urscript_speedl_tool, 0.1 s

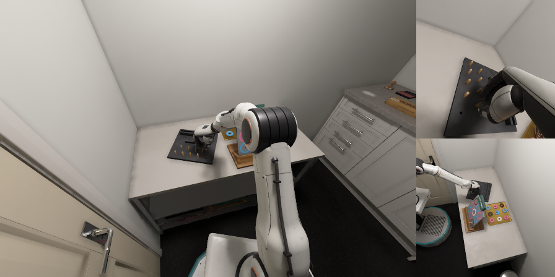R -31 724 660, 2 100 3, -85 0 53, 16, tips 21 48 176, 33 86 178, 9 85 178, -14 57 94, -30 55 85. Base. Head 8 45. Camera 799, 0 70 71, 100 0 0

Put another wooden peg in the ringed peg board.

speedl(in_tool([0.005, -0.017, 0.071, 0.00, 0.00, 0.00]), a=5)
rq_move(236)
set_thumb([0.000, 0.038, 0.001])
set_index([-0.006, -0.047, 0.002])
set_middle([0.000, -0.050, 0.000])
set_ring([0.000, 0.000, 0.000])
set_little([0.000, 0.000, 0.000])
set_base([0.000, 0.000, 0.00])
set_head([0.00, 0.00])
